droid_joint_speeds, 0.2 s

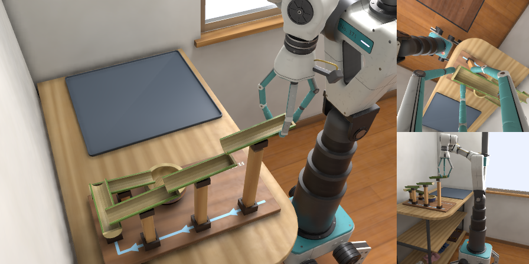R joints 112 15 -74 131 118 -94 121, 302 82 1104, 1 -1 -100, 100 -2 1, 46, tips 0 -29 199, 25 15 200, -25 15 200. Torso joints 339. Base. Camera 731 590 1726, -28 -64 -71, -92 40 0

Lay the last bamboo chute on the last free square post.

[0.00, 0.01, -0.01, 0.05, -0.04, 0.04, 0.08, 0.83, 0.000, 0.000, 0.000, 0.000, 0.000, 0.000, 0.000, 0.000, 0.000, 0.000, 0.000, 0.000, 0.00]
